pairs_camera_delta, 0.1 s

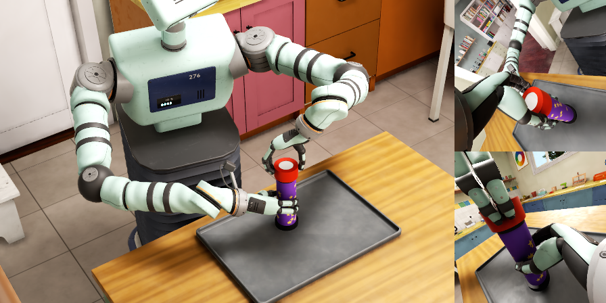R 139 111 1780, 61 -12 79, 77 36 -54, 40, tips 13 12 104, 17 65 105, 3 65 106. L 135 36 1730, 6 80 59, 100 -5 -3, 53, tips 13 -5 104, 18 -70 105, 3 -70 105. Base. Camera 1270, -6 -79 -61

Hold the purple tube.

R: position x=+0 y=+0 z=+0 rotation rx=+0.1 ry=+0.6 rz=+0.5 grip=-15 thumb thumb_x=+1 thumb_y=+16 thumb_z=-2 index index_x=+0 index_y=-9 index_z=-1 middle middle_x=+0 middle_y=-6 middle_z=-1 | L: position x=+1 y=+1 z=-1 rotation rx=-0.2 ry=-2.7 rz=-2.6 grip=+5 thumb thumb_x=+1 thumb_y=+4 thumb_z=+0 index index_x=+0 index_y=-5 index_z=+0 middle middle_x=+0 middle_y=-5 middle_z=+0 | base forward=+0 left=+0 turn_left=+0.0
